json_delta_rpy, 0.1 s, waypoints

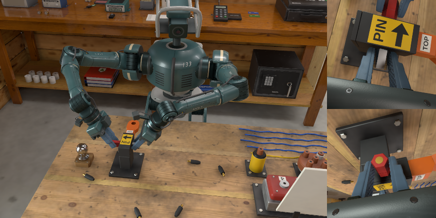R 524 -183 108, -1 53 -85, -100 -4 -1, 25. L 520 -95 107, 2 -58 -82, -100 -4 0, 23. Base. Camera 1384 142 908, -81 -12 -58, -15 99 1

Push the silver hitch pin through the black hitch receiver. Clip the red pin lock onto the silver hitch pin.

{"right": {"position": {"x": -0.7, "y": -1.3, "z": 0.8}, "rotation": {"roll": -0.1, "pitch": 0.7, "yaw": 0.3}, "grip": 0.46}, "left": {"position": {"x": -1.1, "y": -1.4, "z": 0.8}, "rotation": {"roll": -0.8, "pitch": 0.0, "yaw": 0.0}, "grip": 0.44}, "base": {"forward": -0.5, "left": -0.5, "turn_left": 0.0}}
